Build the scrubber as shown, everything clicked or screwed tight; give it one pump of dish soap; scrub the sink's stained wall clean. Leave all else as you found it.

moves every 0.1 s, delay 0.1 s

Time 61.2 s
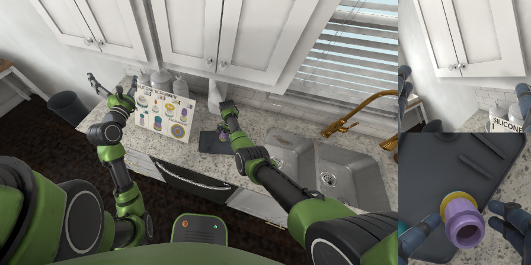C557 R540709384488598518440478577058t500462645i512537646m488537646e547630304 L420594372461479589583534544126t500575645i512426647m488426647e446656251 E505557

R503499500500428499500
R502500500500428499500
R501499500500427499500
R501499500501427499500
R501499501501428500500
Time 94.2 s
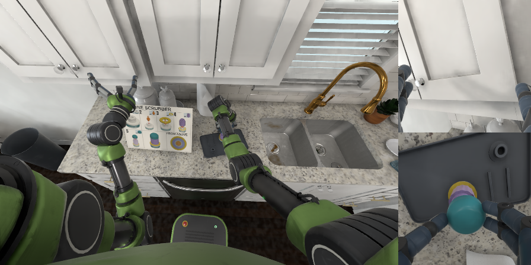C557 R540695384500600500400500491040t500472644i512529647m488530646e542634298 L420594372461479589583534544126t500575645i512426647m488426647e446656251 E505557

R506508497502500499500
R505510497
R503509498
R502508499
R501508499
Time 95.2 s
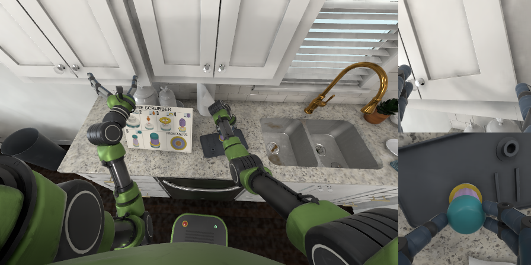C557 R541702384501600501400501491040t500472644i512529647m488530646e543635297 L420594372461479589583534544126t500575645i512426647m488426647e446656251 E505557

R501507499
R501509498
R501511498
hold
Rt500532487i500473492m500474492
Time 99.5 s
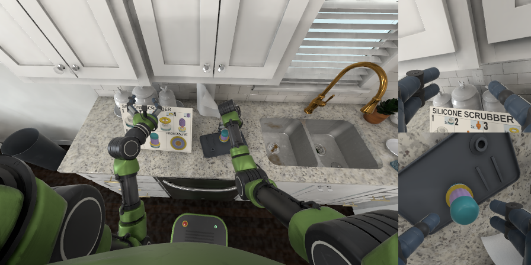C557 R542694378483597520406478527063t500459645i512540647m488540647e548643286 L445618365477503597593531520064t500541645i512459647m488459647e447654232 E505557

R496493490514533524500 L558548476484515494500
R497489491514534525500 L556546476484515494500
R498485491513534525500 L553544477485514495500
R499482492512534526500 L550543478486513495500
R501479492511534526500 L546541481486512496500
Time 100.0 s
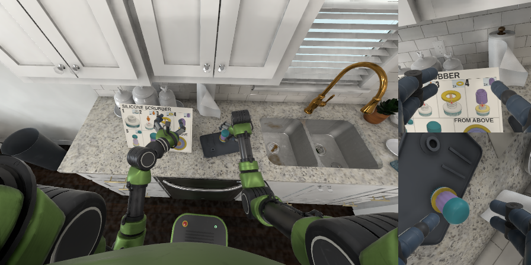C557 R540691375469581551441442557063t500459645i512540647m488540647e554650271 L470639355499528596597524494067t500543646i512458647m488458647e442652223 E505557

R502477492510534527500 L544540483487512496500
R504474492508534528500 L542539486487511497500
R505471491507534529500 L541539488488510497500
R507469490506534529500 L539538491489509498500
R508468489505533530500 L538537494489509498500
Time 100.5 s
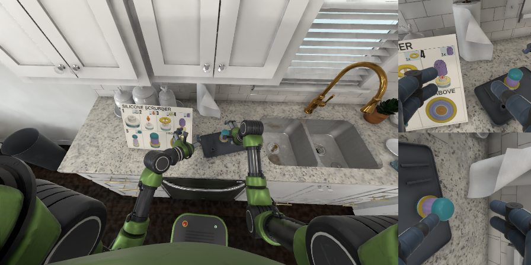C557 R541680372474560576501422562063t500459645i512540647m488540647e556654257 L490657348516545588595516475067t500543646i512458647m488458647e438652225 E505557

R509466488504532531500 L538537497489508498500
R509465488503531532500 L538537500490507498500
R510463487502530533500 L537537503490506499500
R510461486501529534500 L537536506491505499500
R509459485501528535500 L537535511491504499500
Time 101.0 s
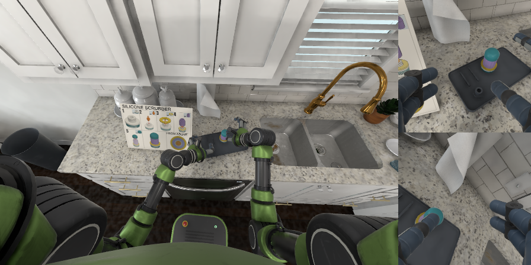C557 R545665368490547587561434543063t500459645i512540647m488540647e556655246 L506673348526557578592508463067t500543646i512458647m488458647e438654234 E505557

R509457485501526536500 L538535515492504499500
R508454485501525537500 L538534521492503500500
R509451485501524538500 L538533527493502500500
R508447484502522539500 L538531534493500500500
R507445485503520538500 L537529539494499500500
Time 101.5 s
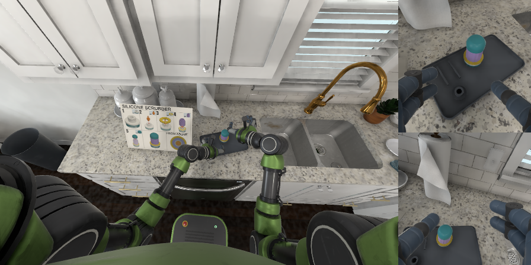C557 R549647363501545589597477511063t500459645i512540647m488540647e555656238 L522689355530566569591503458067t500543646i512458647m488458647e446656250 E505557

R506449487504516533500 L531523537495498500500
R504459489504511526500 L523516531496498500500
R503474492503507515500 L513508520
R500487495502503507500
hold
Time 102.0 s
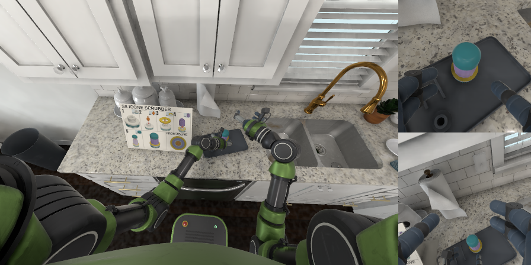C557 R552627357501542591597522489063t500459645i512540647m488540647e554655234 L534699369528571565591500460067t500543646i512458647m488458647e456653267 E505557

hold
R499499499
hold
hold
hold
L498500500
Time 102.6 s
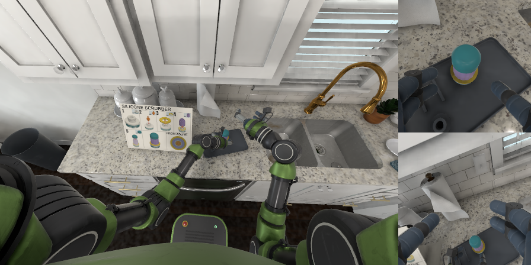C557 R552626357501541591596524488063t500459645i512540647m488540647e554655233 L535699370528571565592500460067t500543646i512458647m488458647e457653268 E505557

R499499500
hold
hold
hold
hold
L504509504
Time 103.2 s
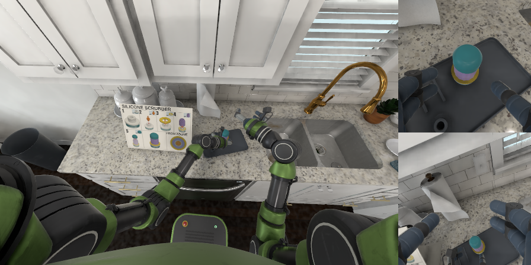C557 R552626358501541591596524488063t500459645i512540647m488540647e555655234 L535699370528571565592500460067t500543646i512458647m488458647e457653268 E505557

L508518510
L510524516
R500500499 L510524519
L509523520
L508521519
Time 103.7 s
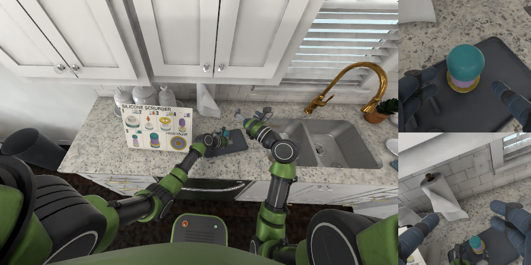C557 R552626358501541591596524488063t500459645i512540647m488540647e554655234 L538707376528571565592500460067t500543646i512458647m488458647e461651274 E505557

R499499498 L506517515
L504511510
L502505505
hold
L500500499
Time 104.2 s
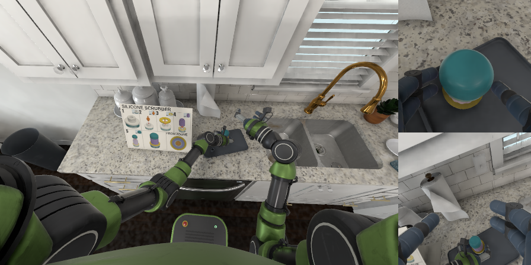C557 R552627357501541591596524488063t500459645i512540647m488540647e554655233 L540713382528571565592500460067t500543646i512458647m488458647e465648282 E505557

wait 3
Lt500495500i500505500m500505500
hold
Lt500495500i500505500m500505500
Lt500495500i500505500m500505500
Lt500495500i500505500m500505500
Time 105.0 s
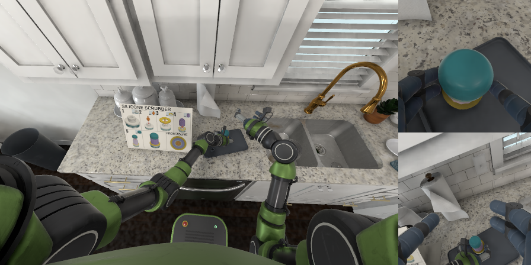C557 R552626357501541591596524488063t500459645i512540647m488540647e554655234 L541713382528571565591500460058t500538646i512463647m488463647e465648282 E505557

Lt500495500i500505500m500505500
Lt500495500i500505500m500505500
Lt500495500i500505500m500505500
Lt500495500i500505500m500505500
Lt500495500i500505500m500505500
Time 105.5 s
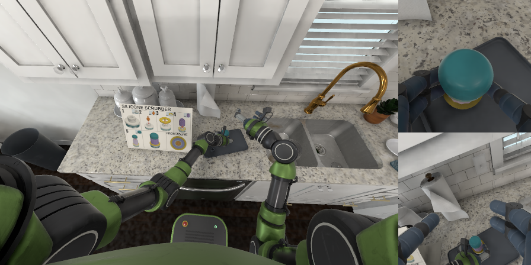C557 R552626357501541591596524488063t500459645i512540647m488540647e554655234 L541713382528571565591500460044t500531646i512469647m488469647e465648282 E505557

Lt500499500i500501500m500501500
Lt500487496i500510498m500510498
Lt500474490i500520494m500519494
Lt500466484i500527490m500527490
L499497499t500468485i500527490
L499493499t500468486i500528490m500527490
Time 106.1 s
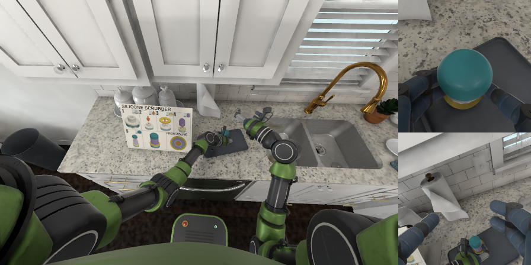C557 R552626357501541591596524488063t500459645i512540647m488540647e554655234 L541713382528571565591500460038t500527644i512471647m488472646e465648282 E505557

L499486499
L500479500
L492474494498498499500
L479473484494493498500
L467476470491488499500
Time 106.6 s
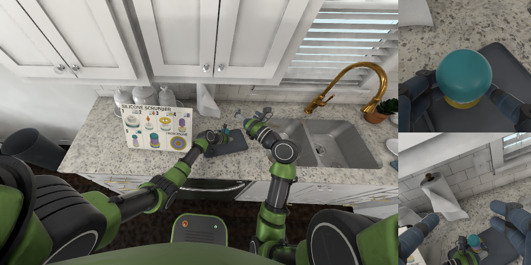C557 R552626357501541591596524488063t500459645i512540647m488540647e554655233 L540707381528571564592500460038t500526644i512471647m488472646e464649280 E505557

L462480456492487502500
L459483445494488505500
L457485438497488509500
L453483438501488512500
L448480440504488514500
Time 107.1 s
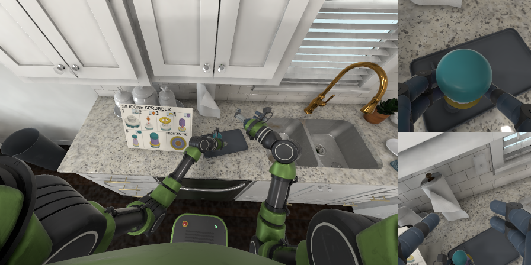C557 R552626357501541591596524488063t500459645i512540647m488540647e555655234 L525699363515578561597500476037t500526644i512471647m488472646e453655261 E505557

L442475447508487515500
L437471456511486517500
L434466467514485517500
L432461477517484518500
L432457486519483518500
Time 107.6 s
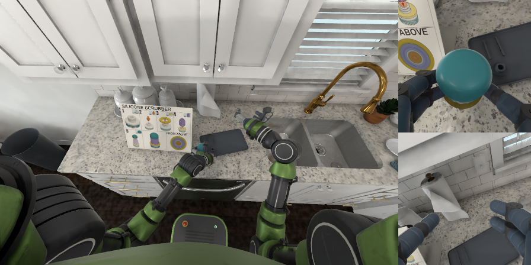C557 R552626358501541591596524488063t500459645i512540647m488540647e555655234 L500689343486571569597523496037t500526644i512471647m488472646e436654238 E505557

L432455494520483519500
L433454502521482519500
L434454508522481520500
L434454513522479521500
L434455517521478523500
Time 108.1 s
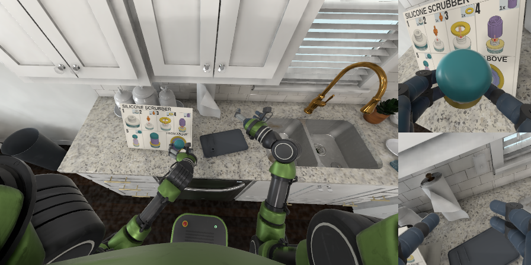C557 R552626358501541591596524488063t500459645i512540647m488540647e555655234 L470670341452542577585544529037t500526644i512471647m488472646e427651227 E505557

L433458521519476524500t500469487i500529490
L433462524517475526500
L431466527514474527500
L430470529510473527500
L434476528507475524500
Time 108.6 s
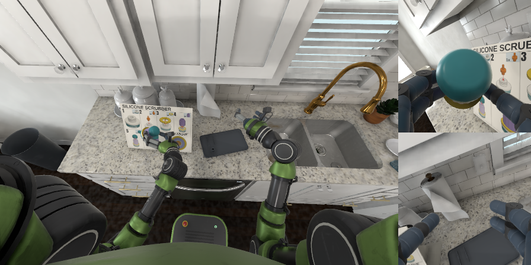C557 R552626358501541591596524488063t500459645i512540647m488540647e555655234 L441652350421500561551555566037t500526644i512471647m488472646e434653229 E505557

L445482523504479519500
L461488516502485513500
L478493508
hold
hold
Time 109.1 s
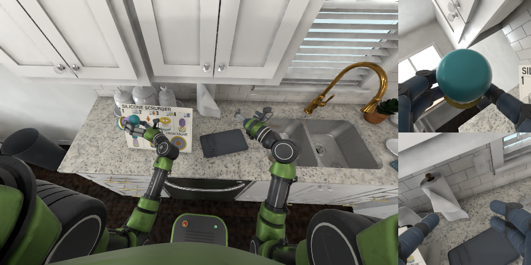C557 R552627358501541591596524488063t500459645i512540647m488540647e555655234 L419644358410475536516559579037t500526644i512471647m488472646e443655240 E505557

hold
hold
hold
hold
hold
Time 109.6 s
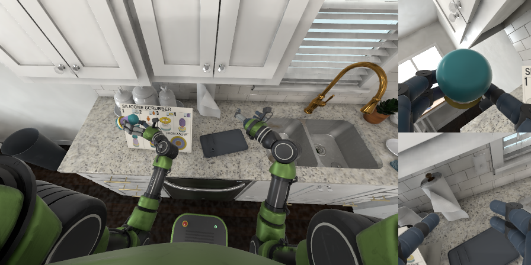C557 R552626358501541591596524488063t500459645i512540647m488540647e555655234 L419643358410475536515559579037t500526644i512471647m488472646e444655241 E505557

hold
hold
B500497500
B500493499
B499488497
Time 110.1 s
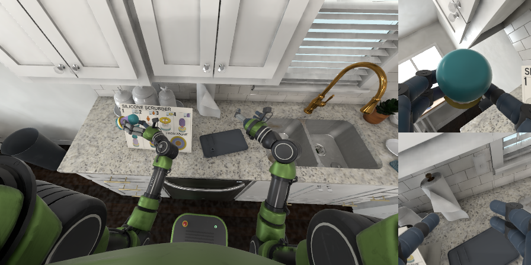C557 R552626358501541591596524488063t500459645i512540647m488540647e555655234 L419644358410475536515559579037t500526644i512471647m488472646e444655241 E505557

B499482496
B499477496
B499472495
B498467494
Lt500470488i500529489m500528490 B498463493
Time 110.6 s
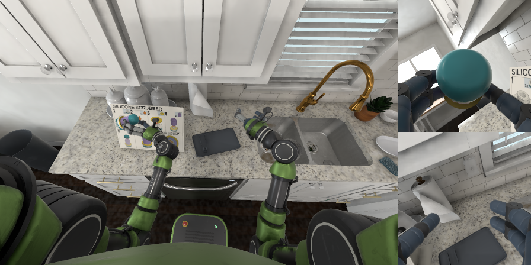C557 R552626358501541591596524488063t500459645i512540647m488540647e553655234 L419644358410475536515559579037t500526644i512471647m488472646e442655241 E505557

B498459492
B498455491
B498451491
B497447490
B497444489
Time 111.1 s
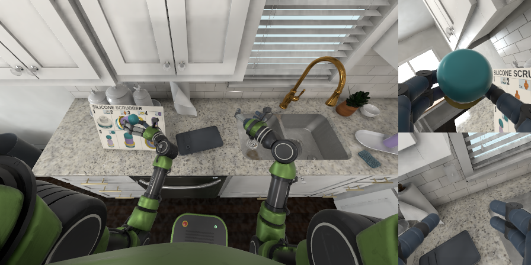C557 R552626358501541591596524488063t500459645i512540647m488540647e553655234 L419644358410475536515559579038t500527644i512471646m488472646e441655241 E505557

B497441489
B497438489
B496436488
B496434487
B496432487
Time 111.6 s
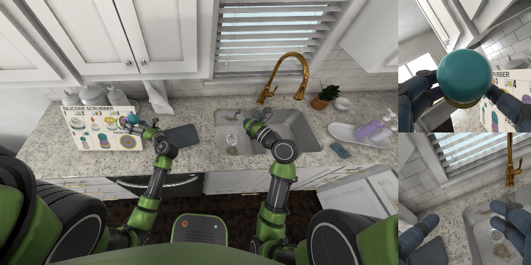C557 R552626358501541591596524488063t500459645i512540647m488540647e551655234 L419644358410475536515559579038t500527644i512471646m488472646e440655241 E505557

B496431487
B496431487
B496430487
B496430487
B496431487
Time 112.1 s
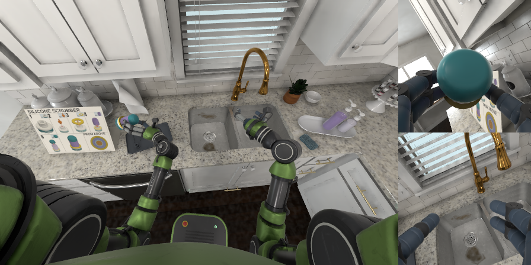C557 R552626358501541591596524488063t500459645i512540647m488540647e551655235 L419644358410475536515559579038t500527644i512471646m488472646e440655241 E505557

B497431487
B497432487
B496434488
B496436488
B497438488
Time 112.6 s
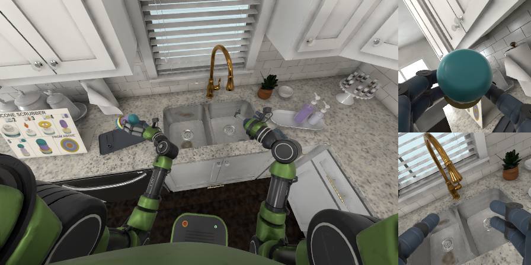C557 R552627358501541591596524488063t500459645i512540647m488540647e551655234 L418643358410475536515559579038t500527644i512471646m488472646e440655241 E505557

B497441489
L499500499 B497444490
B497447490
B497450490
B497454491
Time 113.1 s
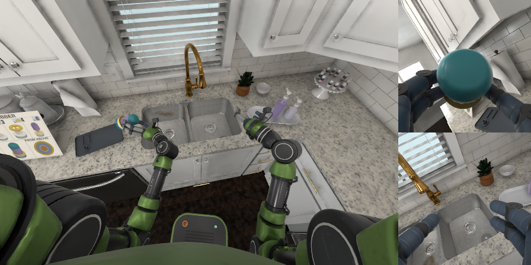C557 R552627358501541591596524488063t500459645i512540647m488540647e551655234 L419643358410475536515559579038t500527644i512471646m488472646e440655241 E505557

B498459492
B499463493
B499467494
B498472495
B499477496
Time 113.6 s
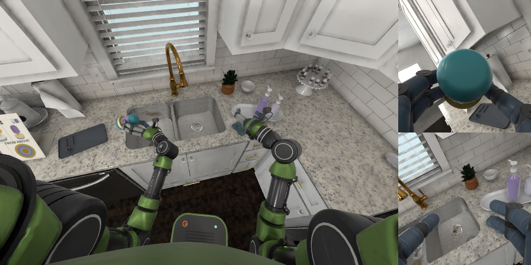C557 R552627358501541591596524488063t500459645i512540647m488540647e552655234 L418643358410475536515559579038t500527644i512471646m488472646e441655241 E505557

B499482497
B499487497
B500492498
hold
hold
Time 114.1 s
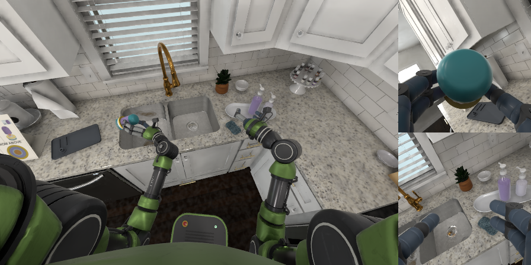C557 R552626358501541591596524488063t500459645i512540647m488540647e554655234 L418643358410475536515559579038t500527644i512471646m488472646e443655242 E505557

B500501499
B500501498
B501501498
B501501497
B501501496
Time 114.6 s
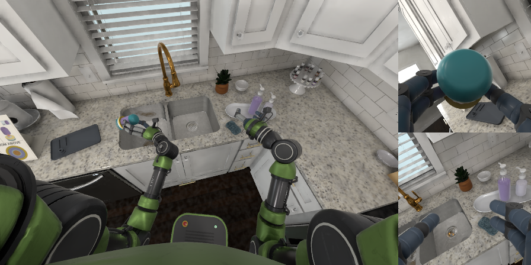C557 R552626358501541591596524488063t500459645i512540647m488540647e555655234 L419644358410475536515559579038t500527644i512471646m488472646e444655241 E505557

B501500495
B502501495
B502501494
B502502494
B502502494
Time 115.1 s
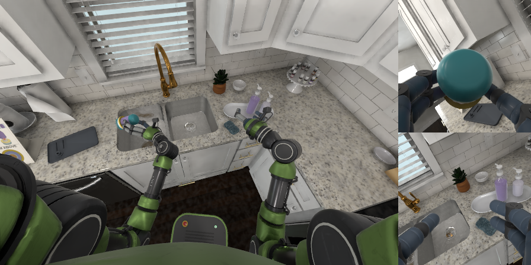C557 R552627358501541591596524488063t500459645i512540647m488540647e555655234 L419644358410475536515559579038t500527644i512471646m488472646e444655241 E505557

B503502493
B503501492
B503501492
B502502492
B503502492
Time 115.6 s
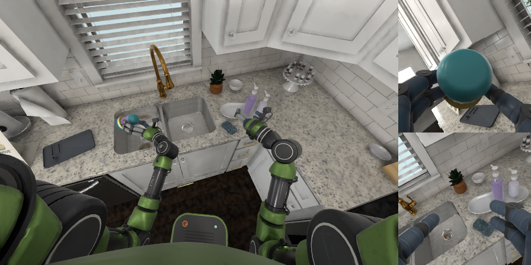C557 R552626358501541591596524488063t500459645i512540647m488540647e555655234 L419644358410475536515559579038t500527644i512471646m488472646e444655241 E505557

B503502491
B503502491
B503502491
B503502491
B503502491
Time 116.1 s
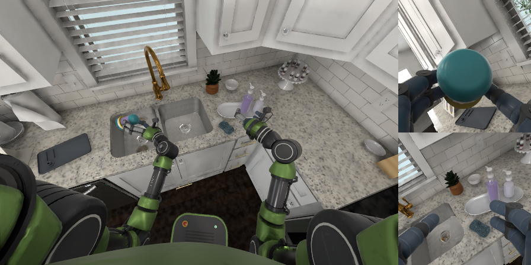C557 R552626358501541591596524488063t500459645i512540647m488540647e555655234 L419644358410475536515559579038t500527644i512471646m488472646e444655241 E505557

B503502492
B503502492
B502502492
B502502492
B503502492
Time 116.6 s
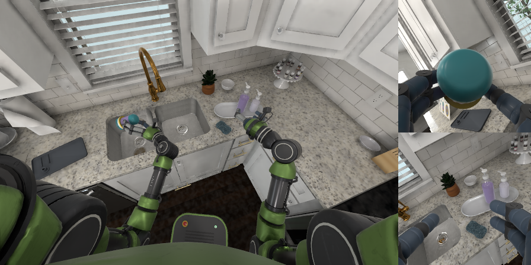C557 R552627358501541591596524488063t500459645i512540647m488540647e555655234 L419644358410475536515559579038t500527644i512471646m488472646e444655241 E505557

B503501493
B502501494
B502502494
B502502494
Lt500470489i500529489m500528489 B502501495
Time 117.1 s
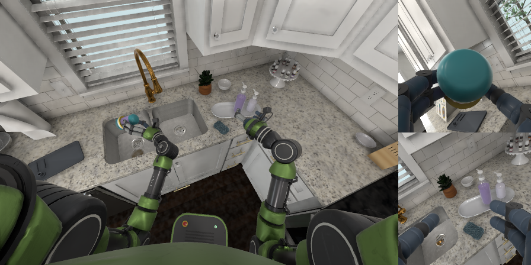C557 R552627358501541591596524488063t500459645i512540647m488540647e555655234 L419644358410475536515559579038t500527644i512471646m488472646e443655241 E505557

B501501495
B501501496
B501501497
B501500497
Lt500468488i500527490m500526491
